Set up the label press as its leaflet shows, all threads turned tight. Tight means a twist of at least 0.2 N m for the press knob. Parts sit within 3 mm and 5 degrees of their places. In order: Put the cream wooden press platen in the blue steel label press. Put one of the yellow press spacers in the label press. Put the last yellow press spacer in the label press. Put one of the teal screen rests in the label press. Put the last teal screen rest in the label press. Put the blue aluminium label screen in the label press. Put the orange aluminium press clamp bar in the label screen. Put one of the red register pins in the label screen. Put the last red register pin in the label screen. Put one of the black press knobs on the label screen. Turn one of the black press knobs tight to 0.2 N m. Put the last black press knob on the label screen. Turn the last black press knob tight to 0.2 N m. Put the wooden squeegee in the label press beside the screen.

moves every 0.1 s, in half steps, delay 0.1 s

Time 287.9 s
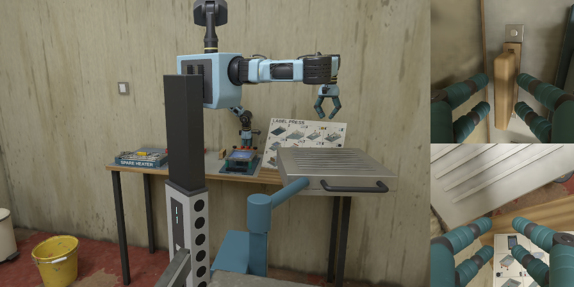C514 R620550576500600500415500553021t519482631i519518631m481518631r481482631e583501508 L550625726508595530474531408030t519523631i519477631m481478631r481523631e487523711

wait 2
Lt500495500i500505500m500505500r500495500
Lm500505500
Lt500494500m500505500r500495500
Lt500494500i500505500m500505500r500495500
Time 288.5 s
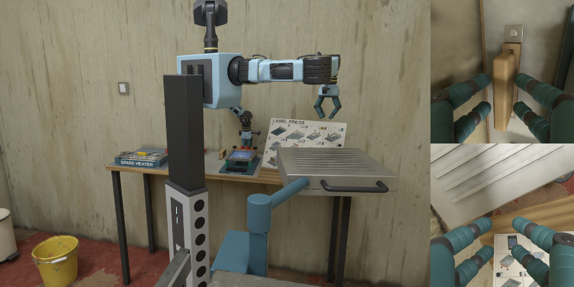C514 R620550576500600500415500553021t519482631i519518631m481518631r481482631e583501508 L550626726508595530474531408023t519519631i519480631m481480631r481520631e487524711

Lt500494500i500505500m500505500r500495500
Lt500494500m500505500r500495500
Lt500500499i500499500m500501500r500495500
Lt500484492i500523489m500523489r500478489
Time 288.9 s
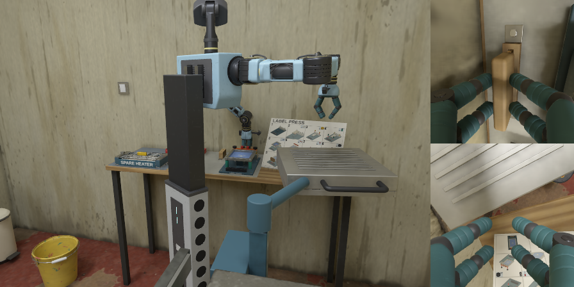C514 R620550575500600500415500553021t519482631i519518631m481518631r481482631e583501508 L550626726508595530474531408015t519514632i519483631m481484632r481515631e487524711

Lt500471482i500542471m500541471r500460472
L498494500t500464474i500549456m500549455r500453456
L498472500t500464473i500549453m500549452r500453453
L498446502t500464473i500549452m500549451r500453453
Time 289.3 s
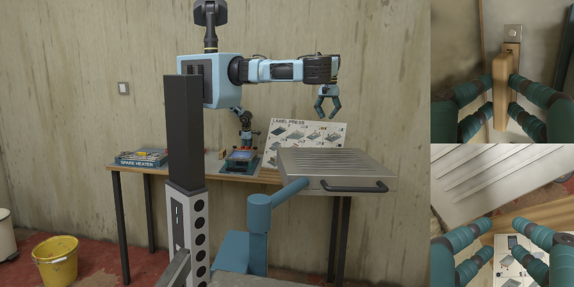C514 R620550575500600500415500553021t519482631i519518631m481518631r481482631e583501508 L550626726508595529474530408010t519512630i519486630m481486631r481512630e487524711

L498414502i500549451m500549450
L496390498r500453453
L490386476
L484396450498500500500
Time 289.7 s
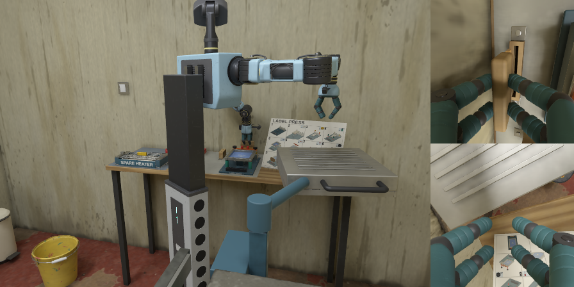C514 R620550576500600500415500553021t519482631i519518631m481518631r481482631e584501508 L550614726508595530474531408009t519511629i519486630m481486630r481512630e483517714

L473430416
L467462390496500500500e494480504
L463486374496500502500
L461494370496500502500
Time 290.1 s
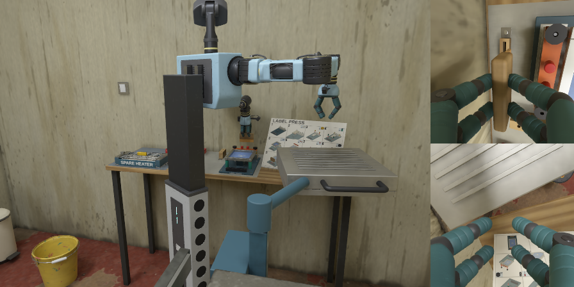C514 R620550576500600500415500553021t519482631i519518631m481518631r481482631e583501508 L546601712509595529474530408009t519511629i519486630m481487630r481512630e478510717

L459498368496500502500
L459500366494500502500
L459500366
L459500368494500502500
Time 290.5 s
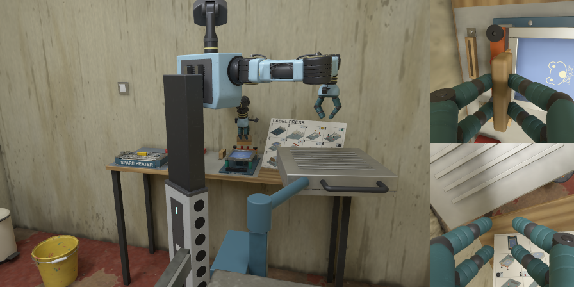C514 R620550576500600500415500553021t519482631i519518631m481518631r481482631e584501508 L541600694508596527474528408009t519511629i519486630m481487630r481512630e480511716

L459500368
L461498368496500502500
L461498368496500502500t499465474r500453452
L461500370494500502500
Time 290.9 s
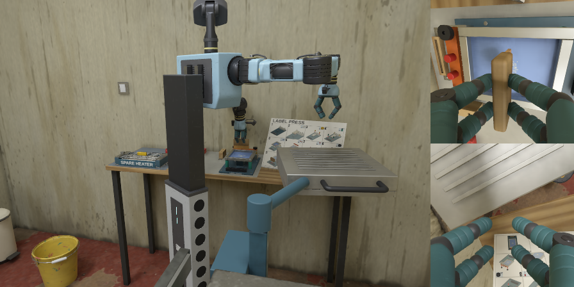C514 R620550575500600500415500553021t519482631i519518631m481518631r481482631e584501509 L535600672507597525473526407009t519511629i519486630m481487630r481512630e488516713

L461506372
L463516380494500500500
L469544408496500500500
L479570440
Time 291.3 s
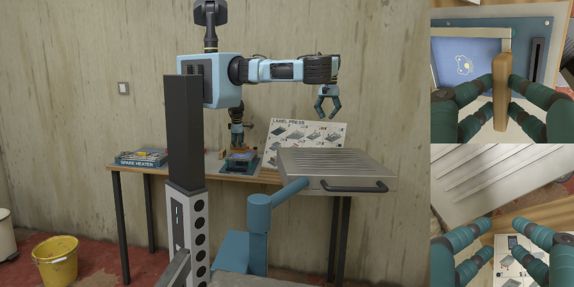C514 R620550575500600500415500553021t519482631i519518631m481518631r481482631e584501509 L529601650506597523473524407009t518511629i519486630m481486630r481512630e498523705

L488580472
L494572490
L496548498
hold
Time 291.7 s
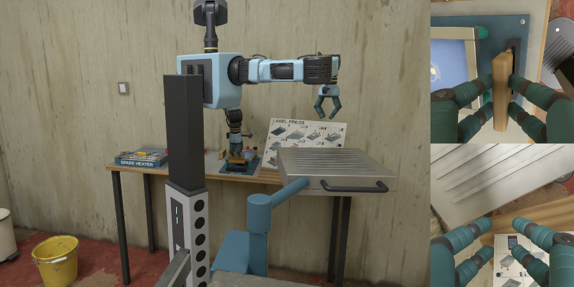C514 R620550575500600500415500553021t519482631i519518631m481518631r481482631e584501509 L527613643506597522473523406009t518511629i519486630m481486630r481512630e501532698

Lt501465475
hold
hold
hold
L496504500
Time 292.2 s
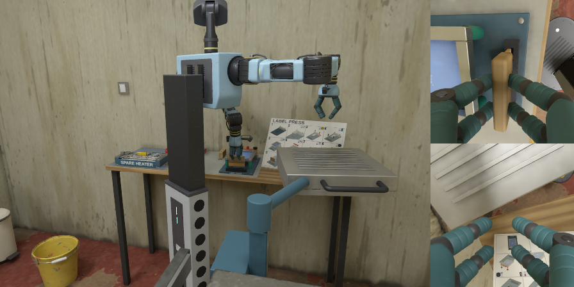C514 R620550575500600500415500553021t519482631i519518631m481518631r481482631e584501509 L527616643506597522473523406009t519511629i519486630m481487630r481512630e501533698

L494508500500502500500
L494512500
L496514500
L496512500
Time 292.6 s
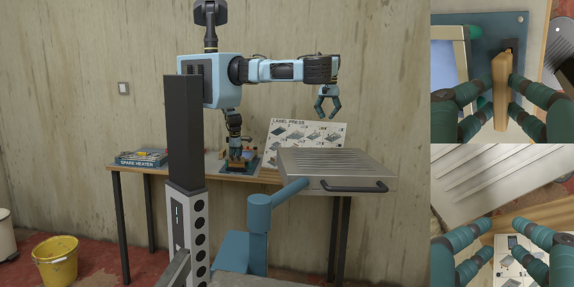C514 R620550575500600500415500553021t519482631i519518631m481518631r481482631e584501509 L526618643506597522472523407009t519511629i519486630m481487630r481512630e501534697

L498510500
L498508500
L498508500
Lt499465476i500549450m500549450
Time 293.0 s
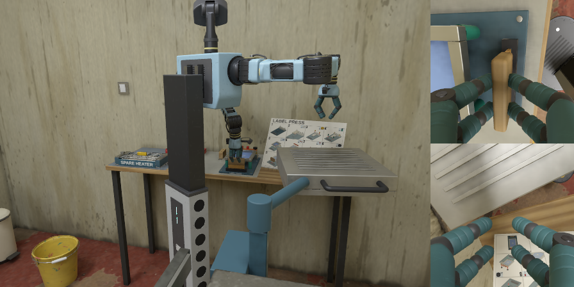C514 R620550575500600500415500553021t519482631i519518631m481518631r481482631e584501509 L526620643506597522472523407009t519511629i519486630m481487630r481512630e501534697

hold
L496500502
hold
hold
hold
